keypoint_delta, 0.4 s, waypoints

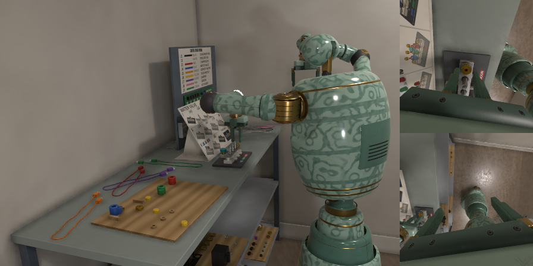R 538 205 1818, 0 100 0, 100 0 -5, 110. L 159 453 1700, 0 100 1, 88 0 -47, 31. Base. Camera 537, -1 23 97, 100 6 0

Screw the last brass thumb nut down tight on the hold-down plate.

R500500500 L464462451510499500489499503 B500500500
